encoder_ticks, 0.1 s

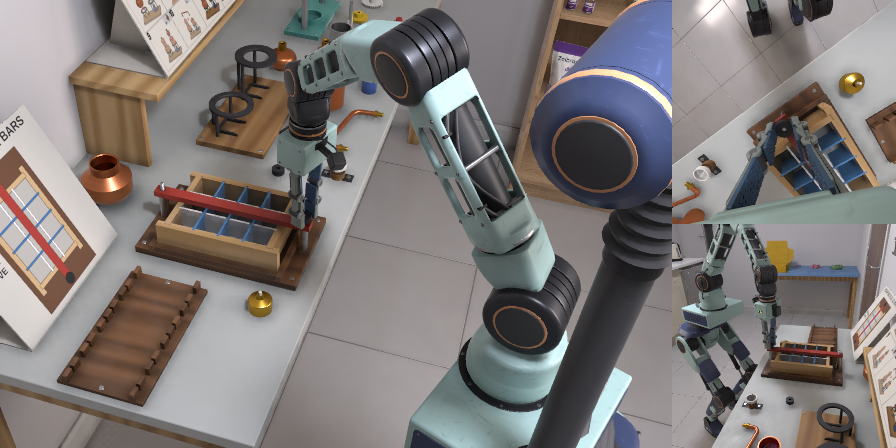R joints -8 31 -29 103 19 51 151, 502 -116 868, 0 0 -100, 0 100 0, 27. Torso joints 278. Base. Camera -145 747 1807, 41 -62 -67, -80 -60 6
1953,2404,1719,3217,2264,2630,3762,27,278,0,0,2048

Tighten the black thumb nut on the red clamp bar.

1955,2404,1721,3214,2262,2632,3756,42,278,0,0,2048
